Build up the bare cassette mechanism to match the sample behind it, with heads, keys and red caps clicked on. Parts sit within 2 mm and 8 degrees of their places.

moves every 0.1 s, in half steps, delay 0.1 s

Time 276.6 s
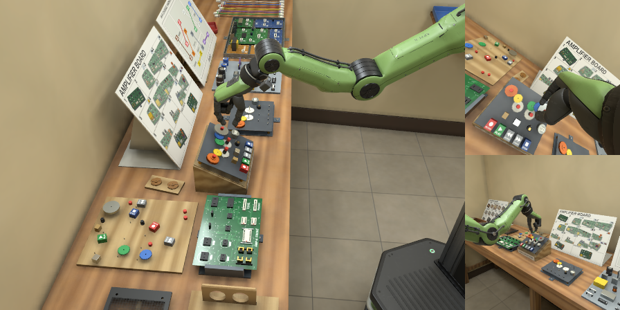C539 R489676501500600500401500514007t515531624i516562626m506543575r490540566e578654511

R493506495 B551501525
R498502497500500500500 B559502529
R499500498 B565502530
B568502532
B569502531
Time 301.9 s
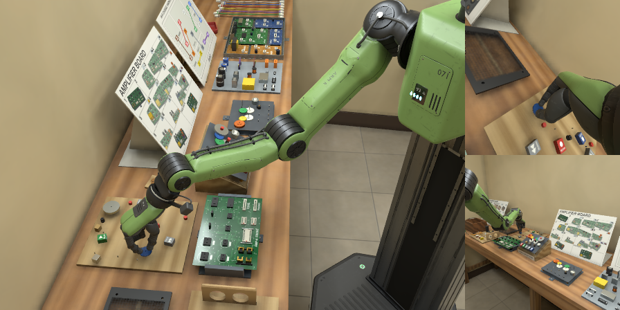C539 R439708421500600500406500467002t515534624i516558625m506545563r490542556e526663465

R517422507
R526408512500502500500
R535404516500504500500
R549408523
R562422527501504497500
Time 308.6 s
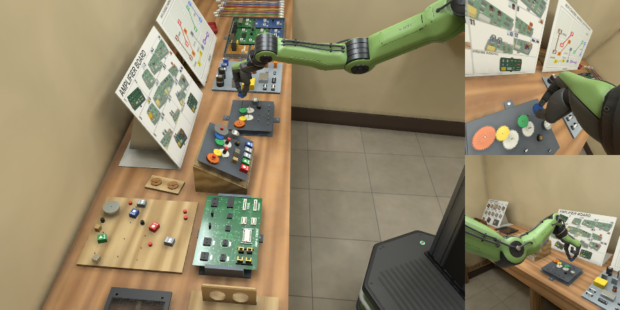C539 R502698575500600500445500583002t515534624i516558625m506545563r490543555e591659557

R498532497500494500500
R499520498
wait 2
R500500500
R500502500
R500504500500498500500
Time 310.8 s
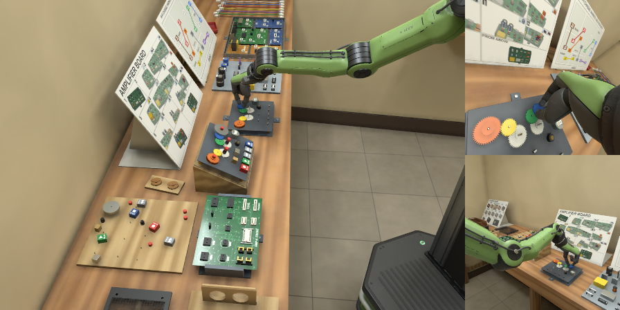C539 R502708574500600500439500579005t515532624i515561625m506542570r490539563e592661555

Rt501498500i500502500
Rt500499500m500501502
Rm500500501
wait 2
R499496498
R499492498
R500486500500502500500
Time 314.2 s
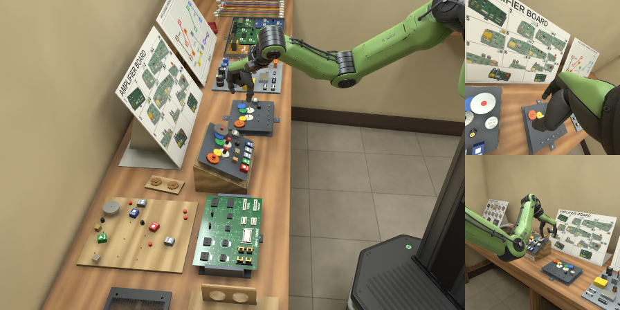C539 R493676530500600500430500572032t515514624i515580625m506543574r490540566e570663540

B567503541
R499500498 B568503541
B568503542
B565502539
B560502536
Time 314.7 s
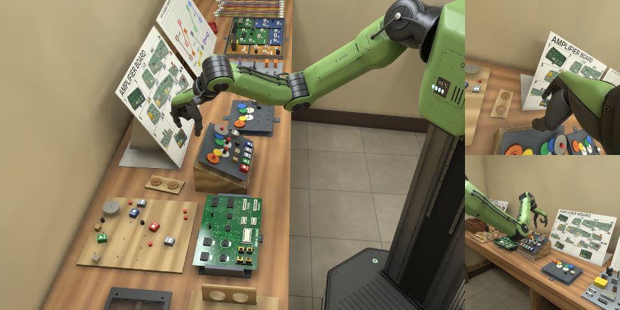C539 R457677488500600500420500560032t515514624i515580625m506543574r490540566e532663510

B551502531
B541501526
B530501517
R504496505 B518501510
hold
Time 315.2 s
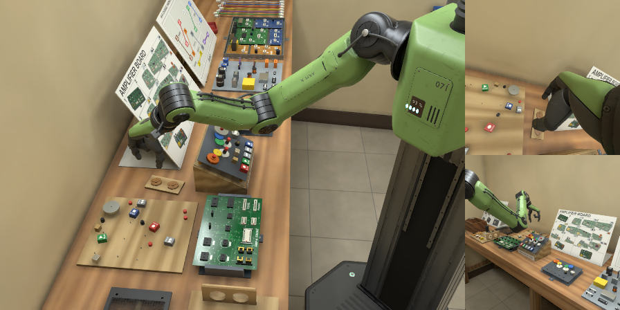C539 R439677462500600500416500554032t515514624i515580625m506543574r490540566e513663490

hold
R505498502
hold
hold
hold
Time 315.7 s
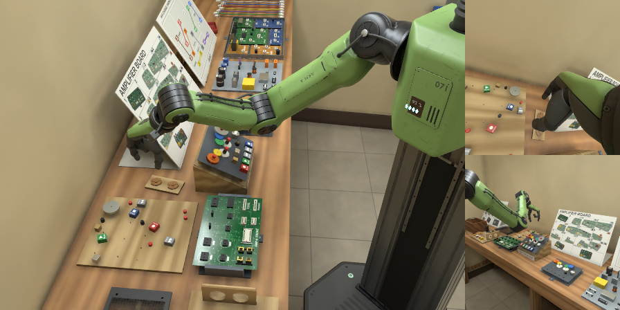C539 R440677463500600500416500554032t515514624i515580625m506543574r490540566e513663490

hold
hold
R484498497500496500500
R464498494500492500500
R441498489500486500500
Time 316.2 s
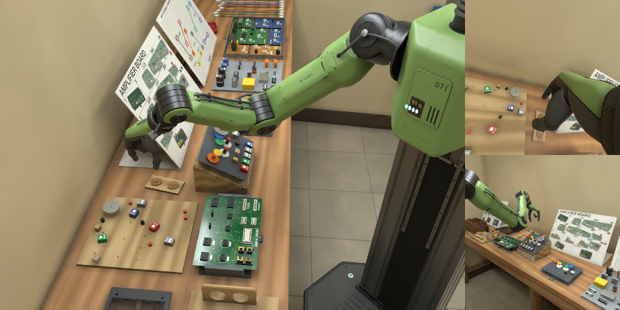C539 R437676462500600500414500552032t515514624i515580625m506543574r490540566e511662489

R428502488500484500500
R418518485500480500500
R416536485501478502500
R427556486499480503500
R442568491499482503500
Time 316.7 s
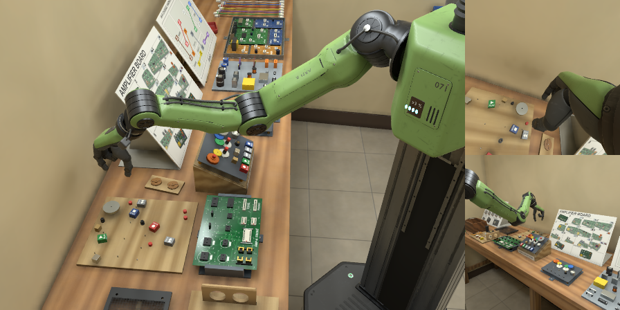C539 R417683459501600500407501537032t515514624i515580625m506543574r490540566e505655480

R461570493501486502500
R475560496501488502500
R486546497
R490532497499496503500
R496518499
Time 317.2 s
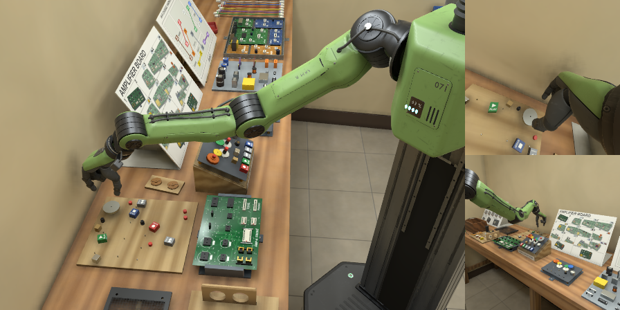C539 R410697458500600500404500528032t515514624i515580625m506543574r490540566e504654476

R500506500
R502500499500500500500
hold
R501500502
R503508509500502500500
R507518514500504500500
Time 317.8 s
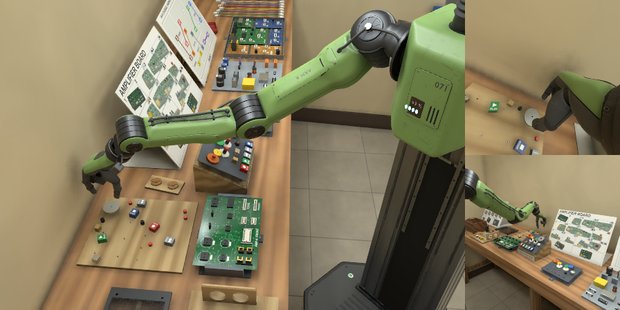C539 R410697458500600500404500528032t515514624i515580625m506543574r490540566e504655476

R509534514
R506546511500500500500
R504546505500498500500
R503534501500498500500
R502518499
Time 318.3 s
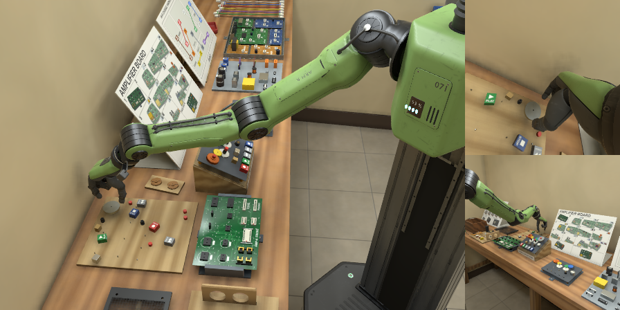C539 R412706461500600500404500529032t515514624i515580625m506543574r490540566e506657477

hold
hold
hold
R496506495500496500500
R494514489500494500500
R495518491500494500500
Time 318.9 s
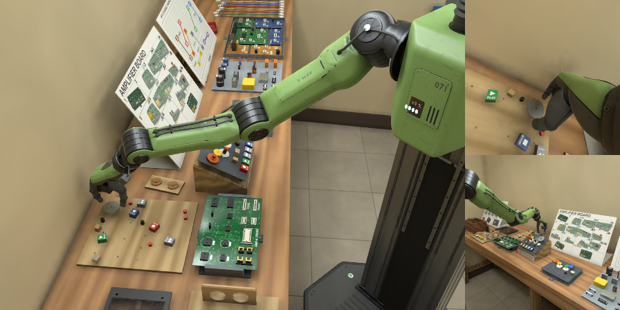C539 R411709460500600500404500527032t515514624i515580625m506543574r490540566e506657476

R498514494500496500500
R499508498
R500504500
R500502500
hold
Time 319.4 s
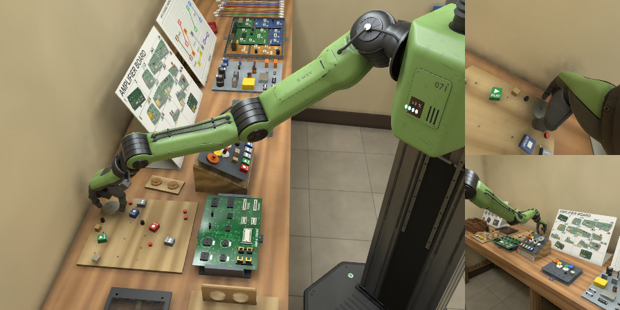C539 R411712459500600500403500525032t515514624i515580625m506543574r490540566e506657475

hold
Rt500507500i500495500
hold
Ri500495500
Rt500499500i500495500
Ri500495500
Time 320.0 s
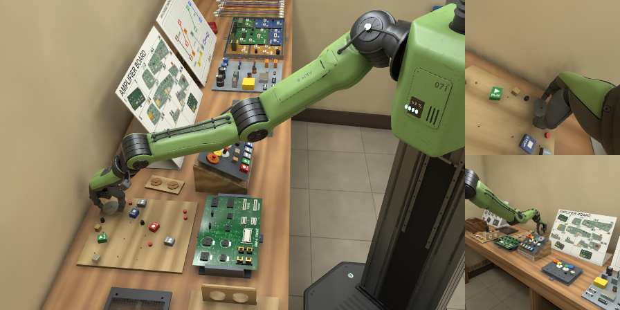C539 R411712459500600500403500525025t515519624i515576625m506543574r490540566e506657475

Rt500503500i500497500
Rt501513498i501491498m500500498r500500498
Rt502521496i502485496m500500497r500500497
Rt502522495i502482495m500500497
Rt502522495i503480495m500500497r500500497
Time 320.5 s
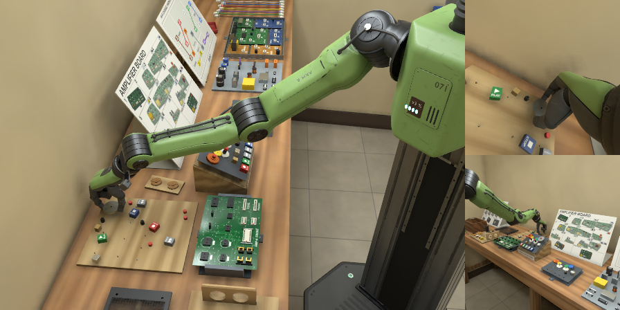C539 R411712459500600500403500525023t515520624i515573625m506543572r490540564e506657475

Rm500500497r500500497
Rm500500497
Ri502481495m500500497r500500497
R500498500
R500496500m500500497r500501497
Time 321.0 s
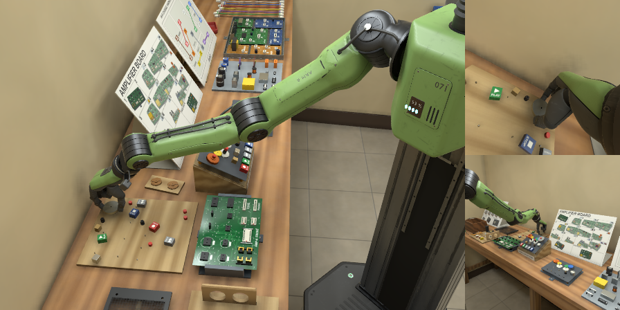C539 R411712459500600500403500525023t514520624i516572625m506543567r490540560e506657475

R500490500
R500484500500502500500t503521495m500500497r500501498
R502474499500504500500
R504462501500506500500
R509444501500508500500m500501499r500501499
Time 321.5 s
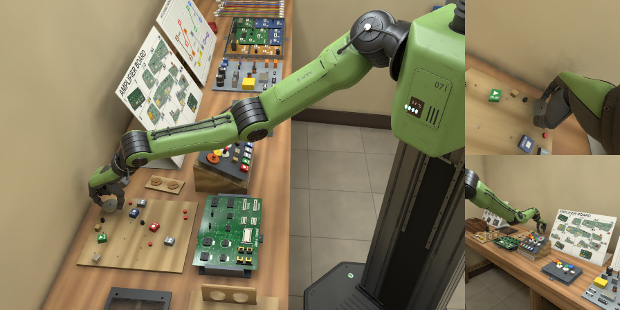C539 R411708459500600500404500526022t515521624i516572625m507543564r490541557e506657476

R515426501500510500500
R524412502500512500500
R533404503500514500500
R546406505500516500500
R560412506499518498500
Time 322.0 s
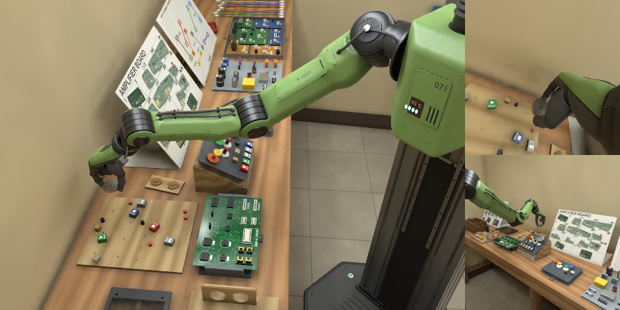C539 R417688460499600500407499536023t515521624i516572625m506544563r490542556e507658482

R575434507501518497500
R584460508499520498500
R584486508499518498500
R573500508499514498500
R549506506501510497500
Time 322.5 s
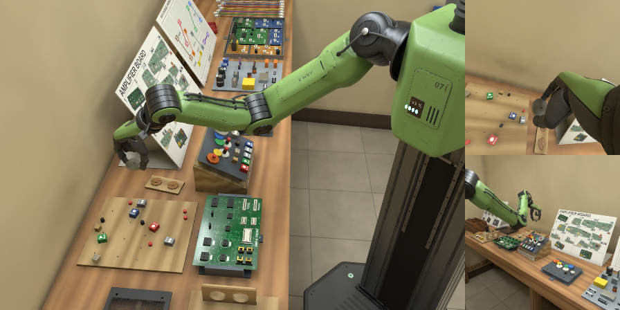C539 R436676462499600500414500551023t515521624i516572625m506544563r490542556e512663489

R522504503
hold
hold
hold
R502500499 B497500498
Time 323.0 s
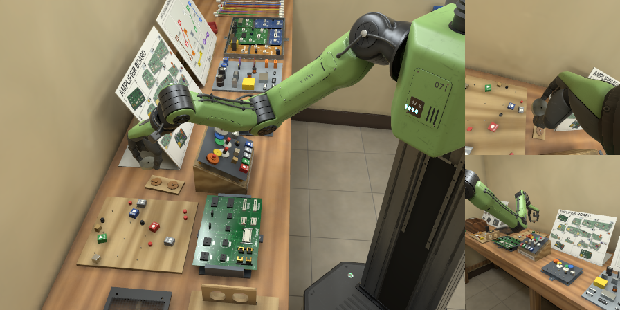C539 R440677463500600500415500553023t515521624i516572625m506544563r490542556e513663490

B490500494
B479500490
B467500488
B455500486
B446500481
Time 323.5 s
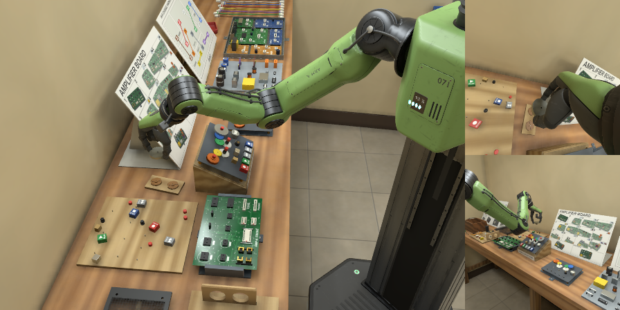C539 R449677478501600500419501558023t515521624i516572625m506544563r490542556e526663504

B440500476
B435500472
R501498502 B432500468
B430500465
B431500464
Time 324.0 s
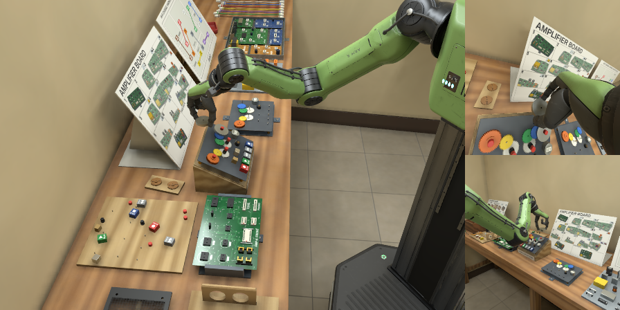C539 R477677511501600500425500566023t515521624i516572625m506544563r490542556e553663526

B434500464
B440500465
B447500467
B455500472
B465499478
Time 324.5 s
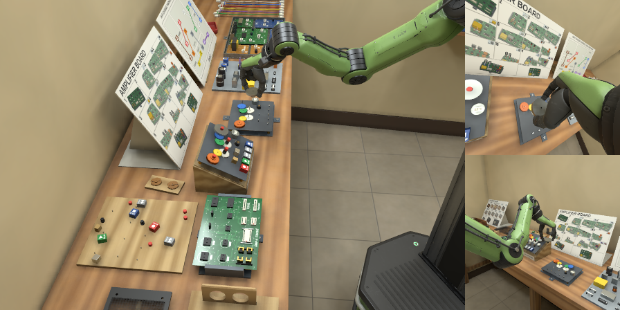C539 R515676547500600500434500575023t515521624i516572625m506544563r490542556e595663554

B477499485
R496502495 B489499490
hold
hold
hold
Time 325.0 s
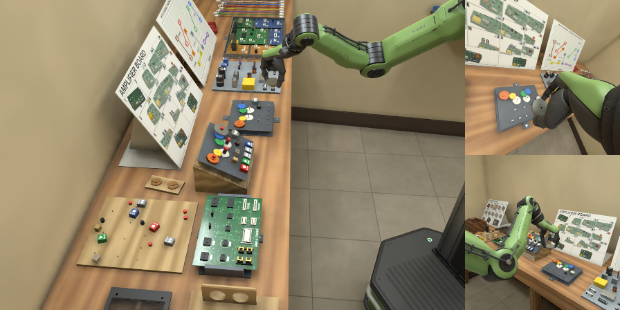C539 R526677556500600500437500578023t515521624i516572625m506544563r490542556e603663559

Rt503521495m500501500r500501500
hold
hold
hold
R486498511500502500500 B500500500
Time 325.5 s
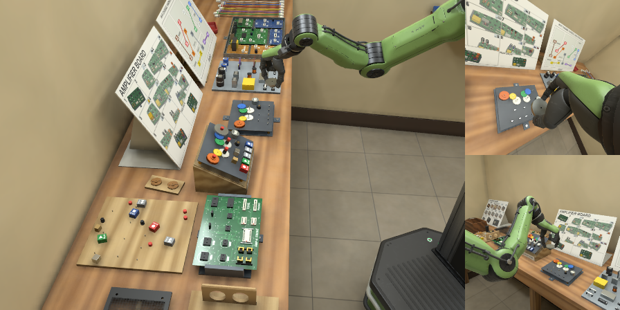C539 R525677556500600500437500578023t516521624i516572625m506545563r490543556e603663559

R473496527
R455496543501504502500
R444502552501504502500
R438516560500502500500
R436534561500498500500
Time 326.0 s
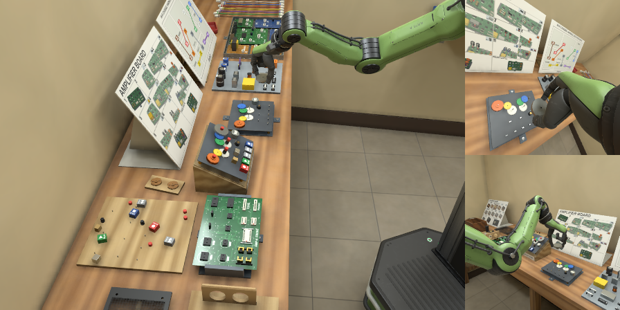C539 R515677565500600500439500579023t516521624i516572625m506545563r490543556e597657559

R442554556501494502500
R452568546501492502500
R469570532501492502500
R481562521501492502500
R489548512501494502500
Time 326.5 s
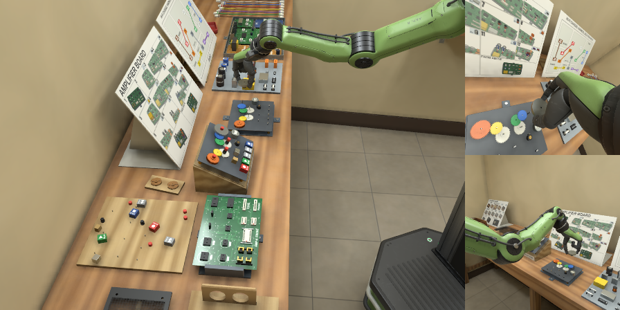C539 R504690576501600500436501577023t516521624i516572625m506545563r490543556e593654557

R492532506501496502500
R496516501
hold
R502500499500500500500
hold
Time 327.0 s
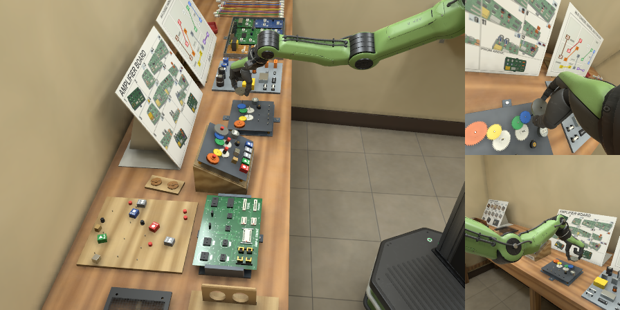C539 R502698578500600500433500574023t516521624i516572625m506545563r490543556e593654556

R500502500
R501510502
R502518503
R504522502
R503518500500498500500
R500510500
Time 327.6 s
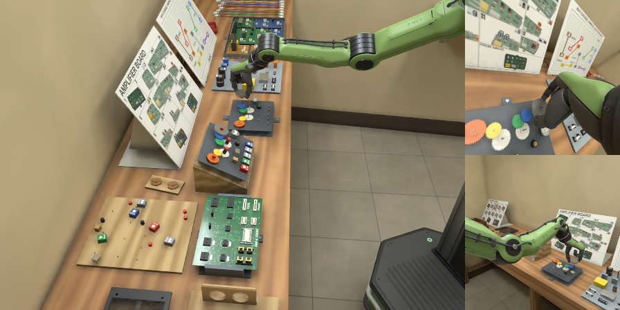C539 R502701579500600500433500574023t516521624i516572625m506545563r490543556e594655556

hold
hold
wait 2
R500502500
R501504502
R501506502
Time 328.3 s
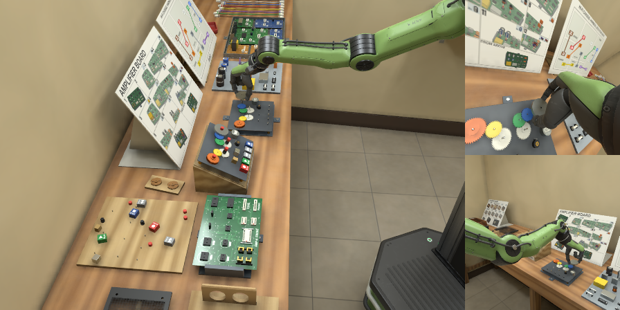C539 R502703579500600500432500574023t516521624i516572625m506545563r490543556e594655556

R501506502
R500504500
hold
hold
R502510499500498500500
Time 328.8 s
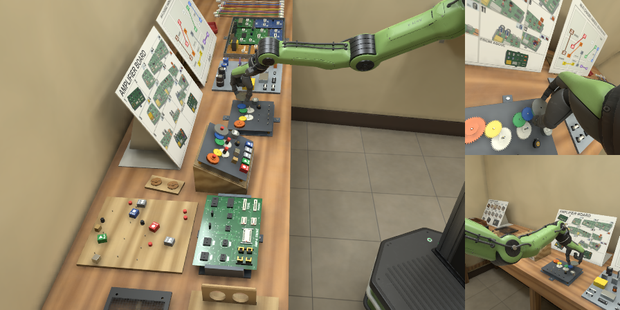C539 R502704579500600500432500574023t516521624i516572625m506545563r490543556e594655556

R502522499500496500500
R502524499
R500518500500498500500
R500512500
R500508500500498500500t501516497i501485497
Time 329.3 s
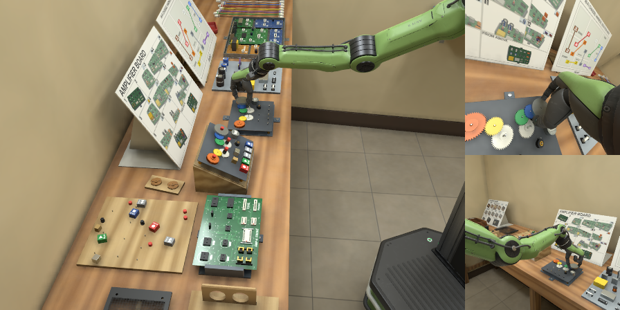C539 R502709579500600500431500572023t516521624i516573625m506545563r490543556e594656555

Rt500505499i500495499
Rt500499500i500501500
Rt500498500i500502500
Rt500497500i500503500
hold
Rt500498500
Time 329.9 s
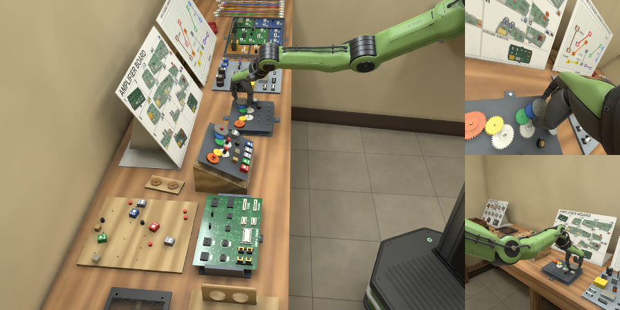C539 R502709579500600500430500572029t516517624i515576625m506545563r490543556e594656555

Rm500499504r500498504
Ri500501500m500498507r500499505
Rt499499500m500498507r500499505
Rm500500506r500499505
Rm500500505r500499505
Rr500499504
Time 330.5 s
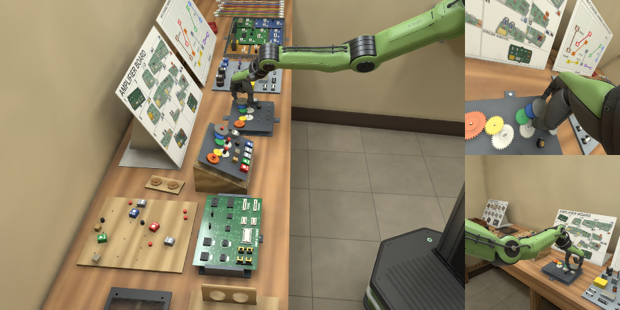C539 R502709579500600500430500572030t515516624i515577625m506543571r490541562e594656555

hold
R502496499
R502492499500502500500
R500486500
R500480500500502500500t500504500i500496500
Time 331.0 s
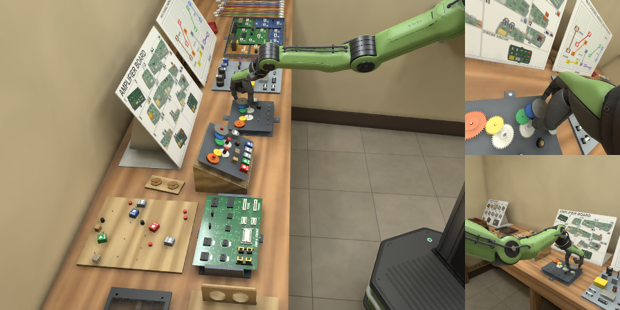C539 R503708579500600500431500572030t515516624i515577625m506543574r490540566e594656555

R500466497500504500500t500505500i500495500
R502454493500506500500t500505500
R503434488500506500500t500505500i500495500
R506418482500506500500t500504500i500496500
R507402477502502499500t500501500i500499500
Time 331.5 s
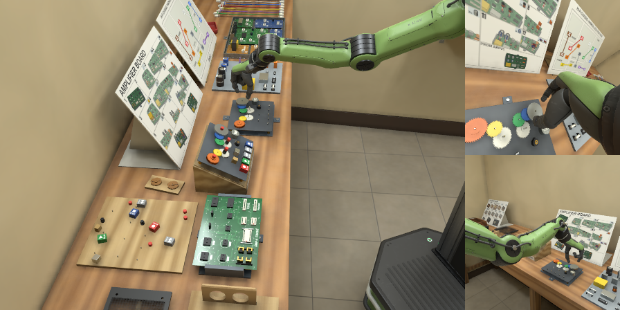C539 R503699578500600500434500575022t515521624i515572625m506543574r490540566e594655557

R508396471503496498500t500505499i500495499
R507400464507484492500t500502500i500499500
R509412460510472490500t500507499i500493499m500500499r500500499
R507430461511466488500t500499500i500501500m500500501r500500501
R505448465511466488500t500499500m500500501
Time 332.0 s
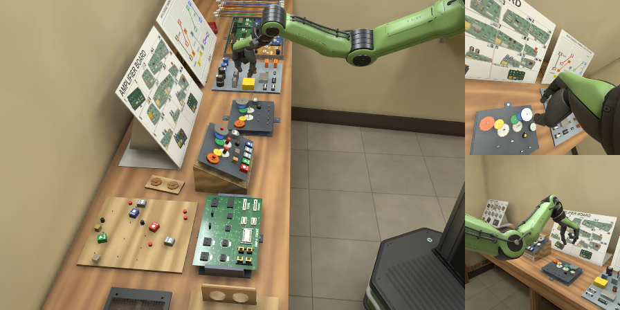C539 R505674570504600505427499568015t515526624i515568625m507543574r490540566e591651557

R505462468513466490500r500500501
R505470468514464492500
R506474469514464492500
R508478468515466493500
R508482468515466493500
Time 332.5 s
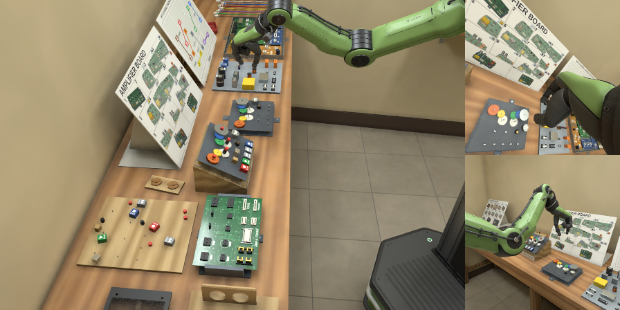C539 R507663562509598519410500543016t515525624i515569625m507543575r490540566e589651554

R507488467516464495500
R507490467516464495500
R509492467518466496500
R511494466516466498500
R513496464517466499500
